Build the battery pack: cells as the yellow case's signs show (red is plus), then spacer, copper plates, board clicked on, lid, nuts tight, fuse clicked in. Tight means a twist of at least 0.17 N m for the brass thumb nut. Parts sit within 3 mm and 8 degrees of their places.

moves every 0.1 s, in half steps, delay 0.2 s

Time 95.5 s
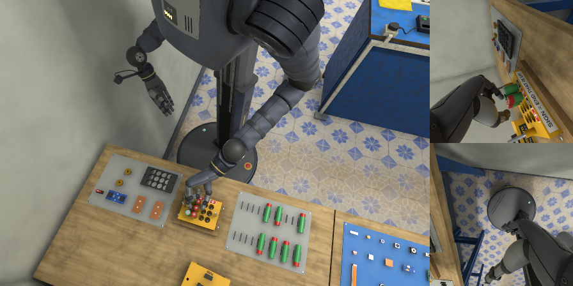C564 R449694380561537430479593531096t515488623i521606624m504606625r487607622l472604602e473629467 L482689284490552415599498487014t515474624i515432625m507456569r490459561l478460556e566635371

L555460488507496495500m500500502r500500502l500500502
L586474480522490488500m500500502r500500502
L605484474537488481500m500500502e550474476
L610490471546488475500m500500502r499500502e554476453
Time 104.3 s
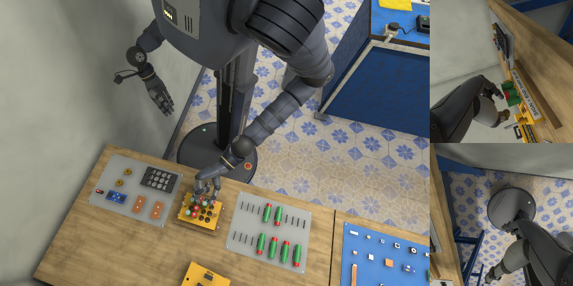C564 R449694380561537430479593531096t515488623i521606624m504606625r487607622l472604602e473629467 L489691288489543410599502488014t515473624i515432626m507456568r490459560l478460555e573631370

L502470500m500500502r500500502
L509454496501498504500m500500502r500500502l501500502
L528460488503488516500m500500502r500500502
L547476479506478529500m500500502r500500502
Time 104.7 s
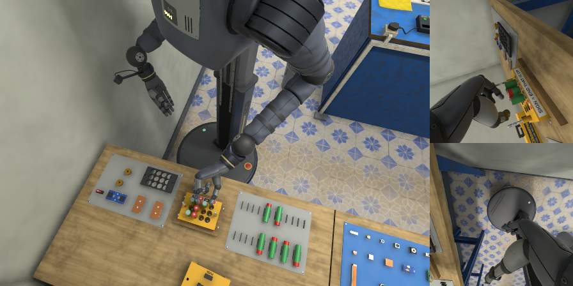C564 R449694380561537430479593531096t515488623i521606624m504606625r487607622l472604602e473629467 L489686288489543411599503489014t515473624i515432626m507456572r490459564l478460558e573629373

L552488474508470541500l500501501
L550494476509466547500m500500501r500501501
L548496476509462549500
L549496478509462547500
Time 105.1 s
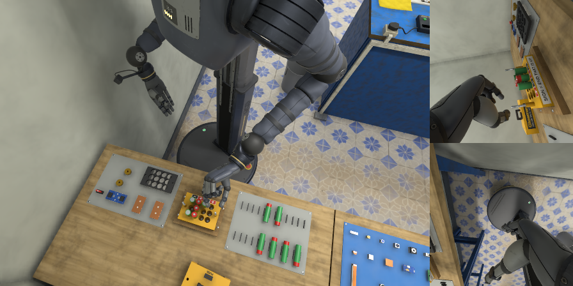C564 R449694380561537430479593531096t515488623i521606624m504606625r487607622l472604602e473629467 L500683283494546412595530509014t515474624i515432626m507456574r490459566l478461560e581625369

L547498479509464547500
L549500478509464547500e498502498
L550500476509464549500
L550500476511464547500
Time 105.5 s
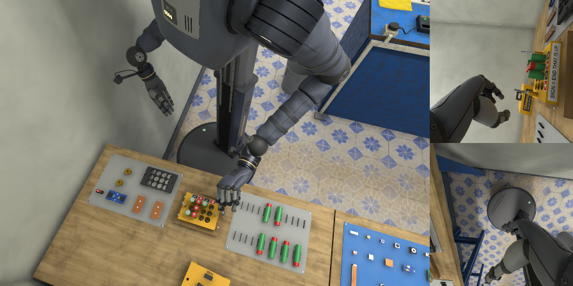C564 R449694380561537430479593531096t515488623i521606624m504606625r487607622l472604602e473629467 L510682278500552415573559536014t515474624i515432626m507456574r490460566l478461560e581625368

L548500476511464547500
L548502476509462547500e490508502
L549504478509462547500e495508495
L550506476511464547500e490508502
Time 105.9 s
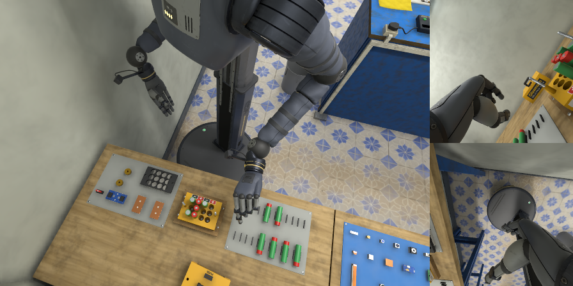C564 R449694380561537430479593531096t515488623i521606624m504606625r487607622l472604602e473629467 L522683273503560420531576558014t515474624i515432626m507456574r490460566l478461560e579627369

L550506476511464547500e493506497
L550506476509464547500e497506494
L551506478509464547500e495506495
L551508478511464549500e497506494
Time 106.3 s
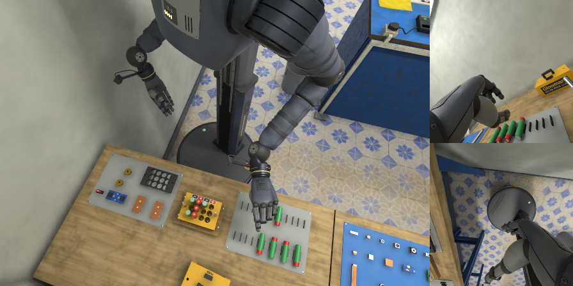C564 R449694380561537430479593531096t515488623i521606624m504606625r487607622l472604602e473629467 L532684268501566425493575566014t515474624i515432626m507456574r490460566l478461560e578628368

L549512478511464549500e497506493
L548514476511464547500e489508498
L549516478511464547500e489508498
L547518479511464547500e499506486
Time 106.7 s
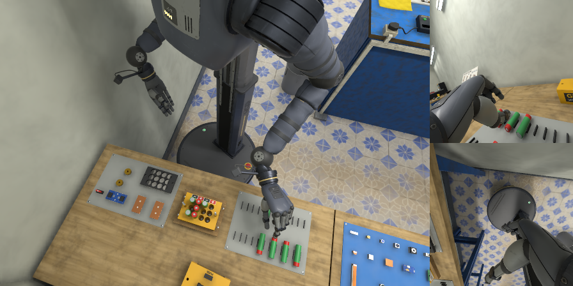C564 R449694380561537430479593531096t515488623i521606624m504606625r487607622l472604602e473629467 L542687264495571430451560564014t515474624i515432626m507456574r490460566l478461560e577629367

L545522481511464547500e503506481
L545528481511464547500e495508487
L539536482511464547500e488514490
L532540486511464547500
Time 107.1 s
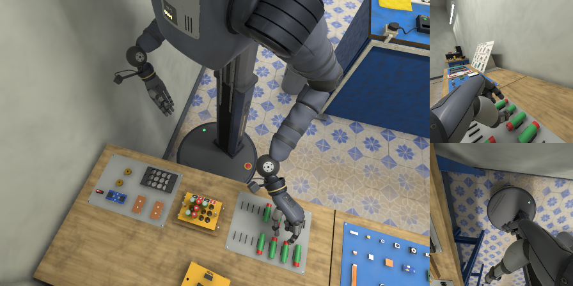C564 R449694380561537430479593531096t515488623i521606624m504606625r487607622l472604602e473629467 L552692260488573433419532550014t515474624i515432626m507456574r490460566l478461560e577630364

L521544492510468541500
L511542496508476531500
L504530499505488515500
L502512500
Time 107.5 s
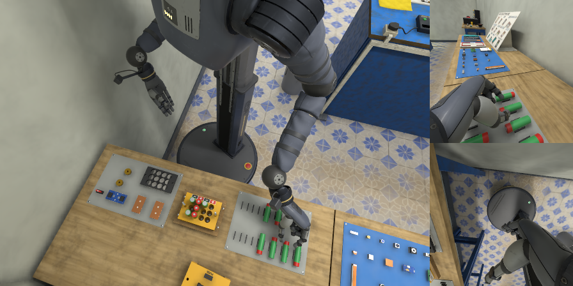C564 R449694380561537430479593531096t515488623i521606624m504606625r487607622l472604602e473629467 L557702257480573435405501530014t515474624i515432626m507456574r490460566l478461560e573634362

L500504502500500500500
hold
hold
hold
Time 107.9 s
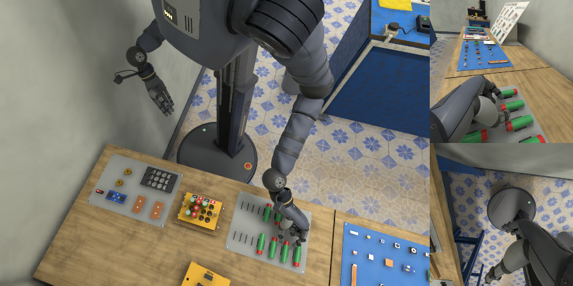C564 R449694380561537430479593531096t515488623i521606624m504606625r487607622l472604602e473629467 L557703257480573435404500529014t515474624i515432626m507456574r490460566l478461560e572635362

L500514498t500495500i500506500
L500526498
L500524500i500507499
L500512500t500496500i501507499
L498506500t500501500i500503500
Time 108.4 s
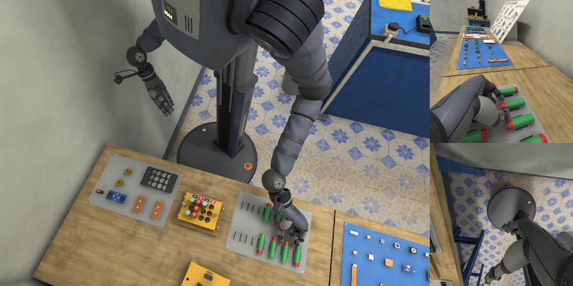C564 R449694380561537430479593531096t515488623i521606624m504606625r487607622l472604602e473629467 L557706257480573435404500529008t515469624i515437626m507456574r490460566l478461560e571636361

Lt501493498i501507498m500500499r500500499l501500499
Lt501485495i502514495m500500497r500500497l501500497
L500498500t501480493i503519492
L500478500503504493500m500500497r500500497l501499497
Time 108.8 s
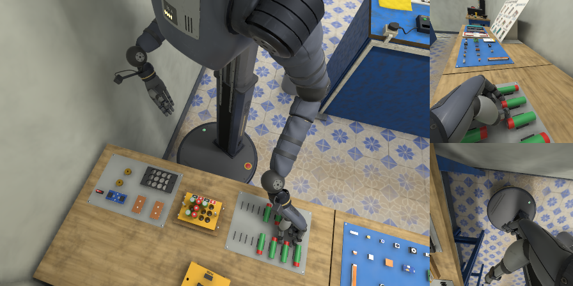C564 R449694380561537430479593531096t515488623i521606624m504606625r487607622l472604602e473629467 L557707257480573435404500529006t515469624i516440626m507456573r490460565l479461559e570636361

L498452500508510486500i503519493m500500497r500500497l501499497
L488426502513522473500m500500497
L474414505519532462500m500500497r500500497l500500498
L461414511522538455500
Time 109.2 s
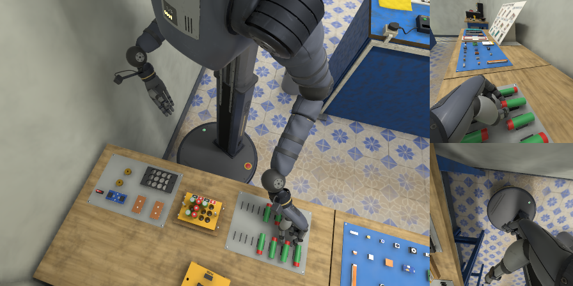C564 R449694380561537430479593531096t515488623i521606624m504606625r487607622l472604602e473629467 L556701257482577438406506534004t515468624i516440625m507456569r490460561l479460555e576632361

L448420516524540453500m500500497r500499497l500500498
L439430520522538453500
L429438524522538453500t503481493m500500497r500499498l500499498
L424448527522538453500
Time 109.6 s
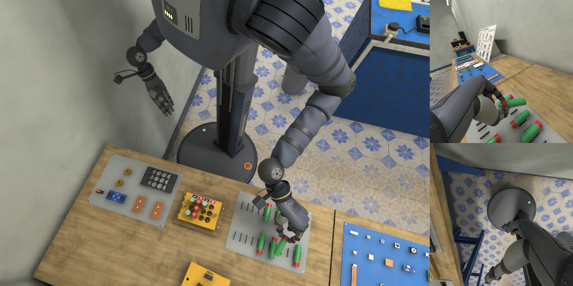C564 R449694380561537430479593531096t515488623i521606624m504606625r487607622l472604602e473629467 L546682262498590457428528564004t514468624i516440625m507456566r490459558l479460553e585626354

L420454530524540453500
L416464530524538455500t503482494m500499499r500499499l500499499
L414470531524538455500
L413476533524538453500e437548471
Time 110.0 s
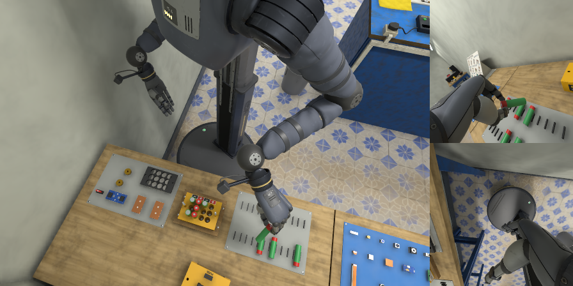C564 R449694380561537430479593531096t515488623i521606624m504606625r487607622l472604602e473629467 L532673268517594469457535583004t515467624i515440626m507456564r490459557l478459551e583630342

L411482535522540453500r499498499e414558508
L408490538522540455500e400560531
L408498538524538453500e396552532
L409508538524538453500e406538510
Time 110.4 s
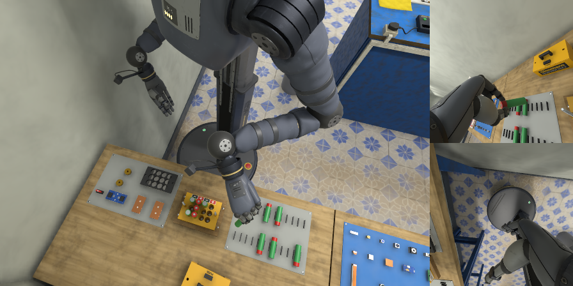C564 R449694380561537430479593531096t515488623i521606624m504606625r487607622l472604602e473629467 L515668275540588476493529595005t515467624i516440626m507455563r490457556l478459551e566641341

L415520535524538455500
L434538527521536459500
L455548519518530466500
L478536510510516480500
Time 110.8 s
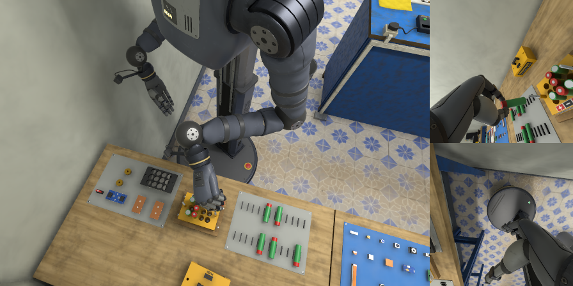C564 R448694380561537430479593531096t515488623i521606624m504606625r487607622l472604602e473629467 L497670283562575475527510596005t515467624i516440626m507455563r490457555l478458550e549647341

L495518505
hold
L502502500500500502500
hold
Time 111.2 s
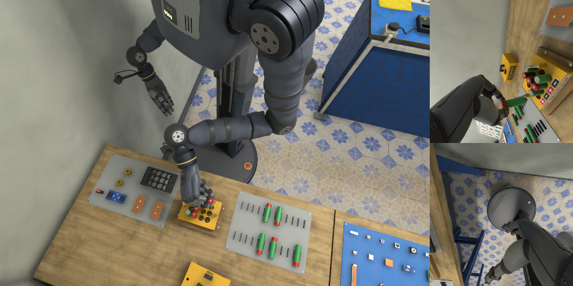C564 R449694380561537430479593531096t515488623i521606624m504606625r487607622l472604602e473629467 L493676285568568473537500593005t515467624i516440626m507455563r490457555l478458550e547648340

hold
L500506500498500502500
L498512500497500505500
L498526500499500504500
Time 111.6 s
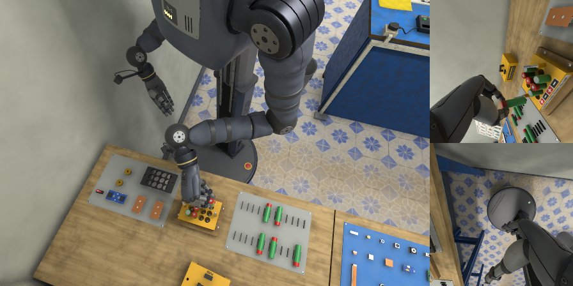C564 R449694380561537430479593531096t515488623i521606624m504606625r487607622l472604602e473629467 L493676285568568473537500593005t515467624i516440626m507455563r490457555l478458550e547648340

L500536500
L500538500
L500534500
L500528500
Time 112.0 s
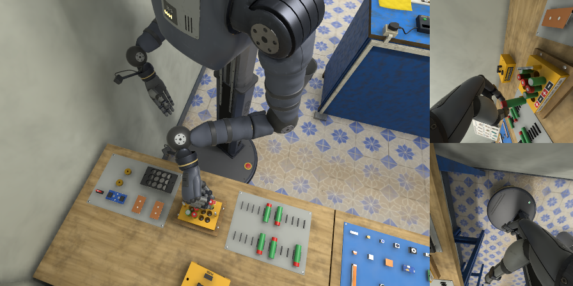C564 R449694380561537430479593531096t515488623i521606624m504606625r487607622l472604602e473629467 L493683285566569472537502593005t515467624i516440626m507455563r490457555l478458550e548648341

L500520500
L500510500
hold
L500500500
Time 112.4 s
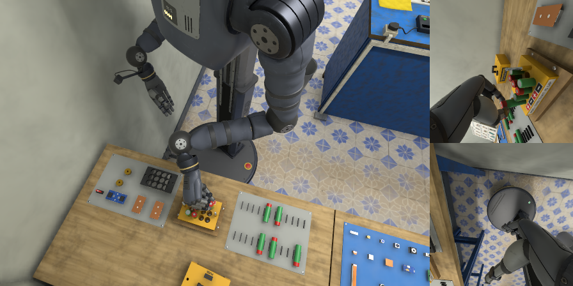C564 R449694380561537430479593531096t515488623i521606624m504606625r487607622l472604602e473629467 L493688285566569472537502593005t515467624i516440626m507455563r490457555l478458550e547648341

hold
L500502500
L500514500
L500528500
L500530500t501482494i504520492
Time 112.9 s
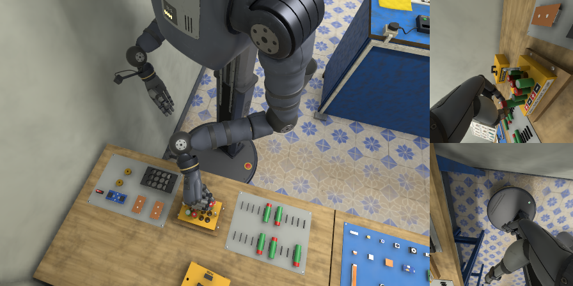C564 R449694380561537430479593531096t515488623i521606624m504606625r487607622l472604602e473629467 L493690285566570472537502593005t515467624i516440626m507455563r490457555l478458550e547648341

L500524500
L500514500
hold
hold
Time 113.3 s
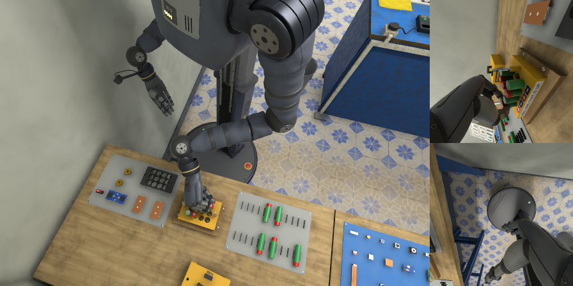C564 R449694380561537430479593531096t515488623i521606624m504606625r487607622l472604602e473629467 L493694285566569472537502593005t515468624i518440626m507455563r490457555l478458550e547648342

L500500502
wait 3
L500500502
Lt502481494
hold
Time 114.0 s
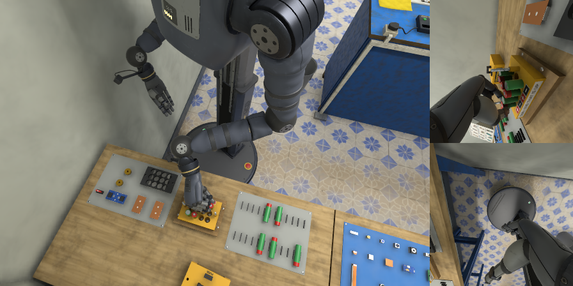C564 R449694380561537430479593531096t515488623i521606624m504606625r487607622l472604602e473629467 L493695285566570472537502593005t515468624i518440626m507455563r490457555l478458550e547648342

hold
L500502500t501490497i500510496
Lt500500499i500501500
Lt500502500i500499500
Lt500502500i500497500
Lt500503500i500496500
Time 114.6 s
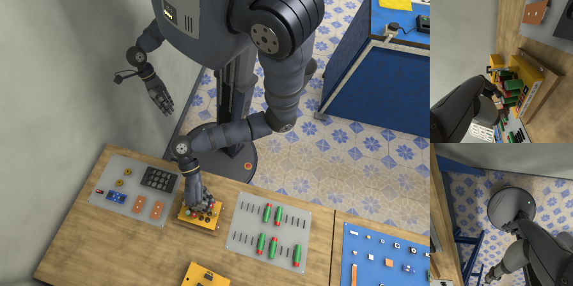C564 R449694380561537430479593531096t515488623i521606624m504606625r487607622l472604602e473629467 L493695285566570472537502593007t515469624i518439626m507455563r490457555l478458550e547648342

L500500500t500505500i500494500m500501503r500501502l500501501
Lt500503500i499495500m500502506r501504504l501502505
Li498497499m500502507r500501505l501501504
L500486500m499500506r500501503l501502504
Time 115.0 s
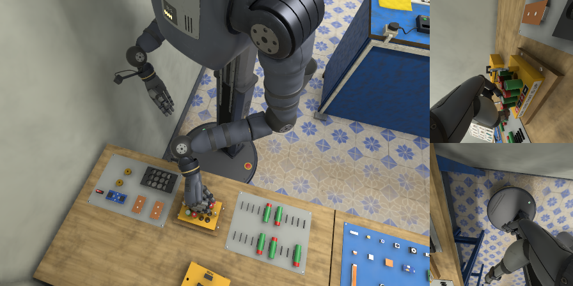C564 R449694380561537430479593531096t515488623i521606624m504606625r487607622l472604602e473629467 L493695285566570472537502593014t515474624i517433626m507456566r490459558l478460552e547648342

L500464500i499500500m499500505r500499504l500501504
L508446500m500500502r500500504l500500504
L522440500i499501500m500500502
L541448500496492509500r500500502
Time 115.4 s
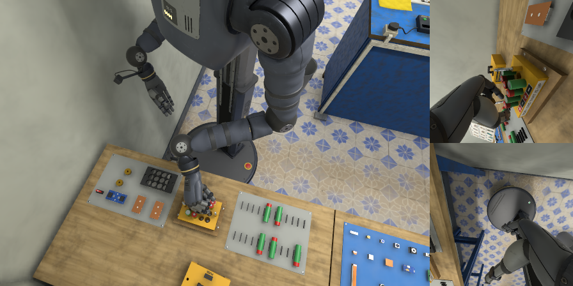C564 R449694380561537430479593531096t515488623i521606624m504606625r487607622l472604602e473629467 L493690285566570472537502593015t515474624i516432625m506457573r490459562l478461557e548648342

L557464499486480525500l501500501
L567478499480470536500r500501501
L571486499480464543500r500501501
L571492501480464543500
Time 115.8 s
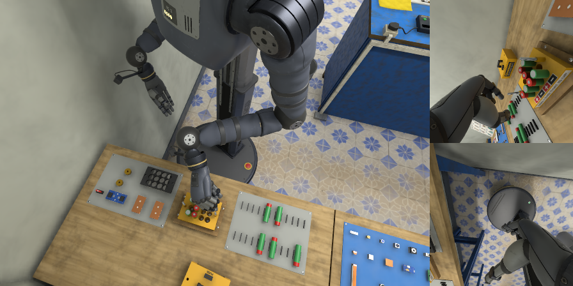C564 R449694380562537430479593531096t515488623i521606624m504606625r487607622l472604602e473629467 L502681285560576474527511595014t515474624i515432625m506457574r490459565l479461559e559644346

L569494501480464543500
L569498501480464543500
L569502501480464543500
L572506503480464543500e547456542
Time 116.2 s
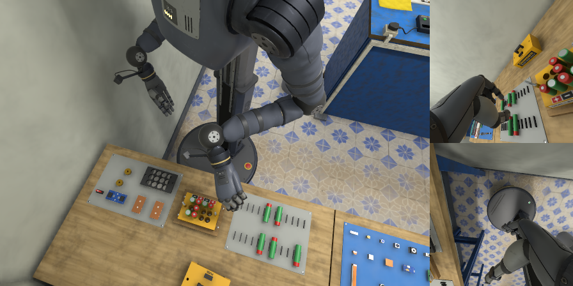C564 R449694380562537430479593531096t515488623i521606624m504606625r487607622l472604602e473629467 L516679285540588475495529596014t515474624i515432625m506457574r490460566l479461560e571637356

L570508503480464543500
L569510501480464543500
L568514503480464543500
L566520504478464543500
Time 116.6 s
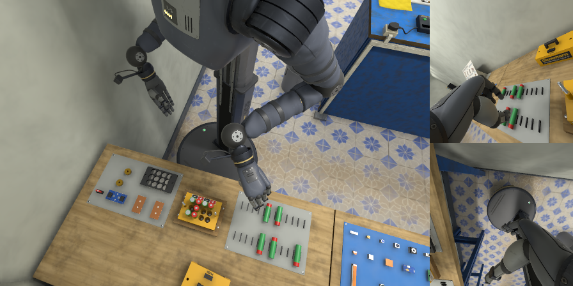C564 R449694380561537430479593531096t515488623i521606624m504606625r487607622l472604602e473629467 L530681285518594470461535585014t515474624i515432625m506457574r490460566l479461560e580627365

L564524504478464543500
L562530504480464543500e510474531
L560536505480464543500e515478513
L551544502480464543500e507488507
